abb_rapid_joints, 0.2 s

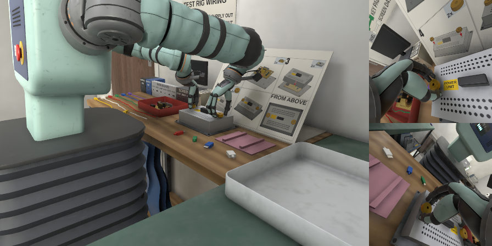R joints 79 25 -71 56 155 -127 -77, 479 -74 882, 0 0 -100, -98 18 0, 30, tips 13 18 105, 20 61 105, 6 61 106. L joints 75 34 -78 105 87 -129 166, 480 77 881, 0 0 -100, -82 -57 0, 30, tips 13 -18 105, 20 -61 106, 6 -61 105. Torso joints 254. Base. Camera -141 -713 1144, 56 76 -32, 80 -60 -1
T_ROB_R: MoveAbsJ [79.4,25.1,-71.2,56.1,155.0,-127.3,-77.3], vmax, fine, tool0;
T_ROB_R: g_MoveTo 30.2;
T_ROB_R: Set_thumb [12.7,17.8,104.7];
T_ROB_R: Set_index [20.0,60.6,105.1];
T_ROB_R: Set_middle [5.7,60.7,105.5];
T_ROB_L: MoveAbsJ [75.3,33.9,-78.1,105.4,87.0,-128.8,165.8], vmax, fine, tool0;
T_ROB_L: g_MoveTo 30.3;
T_ROB_L: Set_thumb [12.5,-17.8,104.6];
T_ROB_L: Set_index [20.3,-60.8,105.6];
T_ROB_L: Set_middle [5.8,-60.6,105.4];
Set_torso [254.4];
Set_base [0.0,0.0,0.0];

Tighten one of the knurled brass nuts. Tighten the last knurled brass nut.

T_ROB_R: MoveAbsJ [79.4,25.0,-71.3,56.1,155.0,-127.3,-77.3], vmax, fine, tool0;
T_ROB_R: g_MoveTo 19.9;
T_ROB_R: Set_thumb [12.6,23.6,104.7];
T_ROB_R: Set_index [20.0,56.8,105.1];
T_ROB_R: Set_middle [5.7,55.0,105.5];
T_ROB_L: g_MoveTo 20.2;
T_ROB_L: Set_thumb [12.5,-22.5,104.6];
T_ROB_L: Set_index [20.3,-55.2,105.6];
T_ROB_L: Set_middle [5.8,-55.9,105.4];
Set_base [0.2,0.0,0.0];
